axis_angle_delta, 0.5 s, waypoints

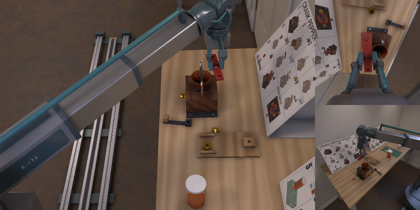R 577 -652 195, 0 0 -100, -14 99 0, 23. Camera -441 -549 1096, 68 7 -73, 3 -100 -7

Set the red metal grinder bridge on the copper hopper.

position: 2.1 4.8 0.4; rotation: 0.03 -0.02 -1.00 8.4; gripper: 1.2
